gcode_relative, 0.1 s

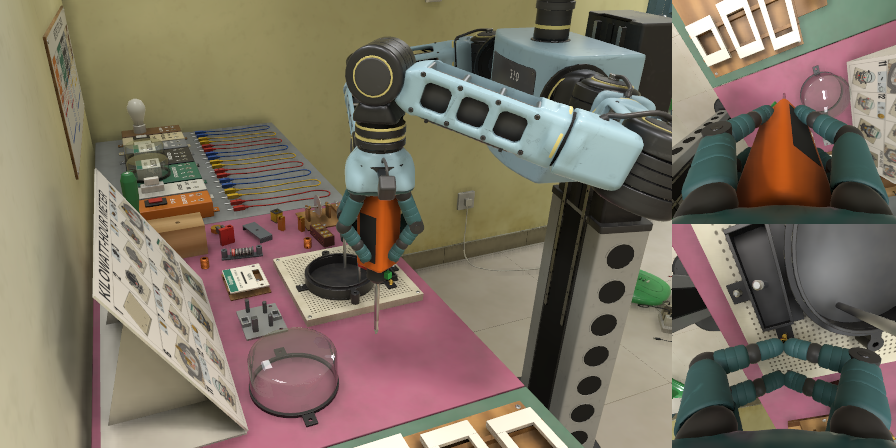R 382 -2 33, 0 0 -100, 100 -1 0, 0, tips 19 -8 109, 19 8 109, -19 6 108, -19 -6 108. L 435 393 259, 0 1 -100, 100 -9 0, 20, tips 19 18 130, 19 -18 130, -19 -17 130, -19 17 130. Base. Camera 554 1025 612, -9 -89 -45, -99 11 -1

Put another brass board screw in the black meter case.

T1 G91 G1 X-0.2 Y0.3 Z-2.1
T2 G91 G1 X0.0 Y0.0 Z0.0 A0.0 B0.0 C0.0 S4.6
